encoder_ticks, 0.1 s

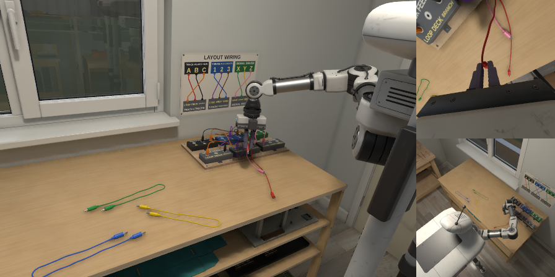R joints 52 104 -101 105 107 -78 75, 711 6 139, -10 5 -99, -44 -90 0, 11. Torso joints 682. Base. Camera -75 671 616, 78 -47 -41, -49 -87 7
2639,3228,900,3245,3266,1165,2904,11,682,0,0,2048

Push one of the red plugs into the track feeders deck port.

2585,3262,884,3229,3192,1206,3001,0,681,0,0,2048
